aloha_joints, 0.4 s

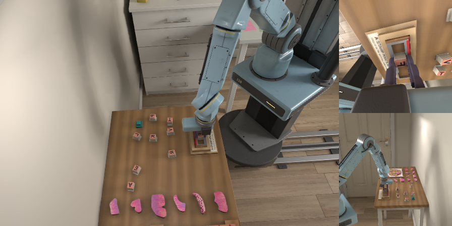R joints -3 41 11 114 -24 30 -40, 517 87 50, 0 0 -100, 85 -53 0, 21. Torso joints 524. Base. Camera 875 426 809, -33 -52 -79, -81 58 -4
[-0.048, 0.716, 0.186, 1.994, -0.415, 0.529, -0.699, 0.29, 0.524, 0.000, 0.000, 0.000]

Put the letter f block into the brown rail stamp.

[-0.082, 0.739, 0.188, 1.934, -0.417, 0.575, -0.690, 0.00, 0.524, 0.000, 0.000, 0.000]
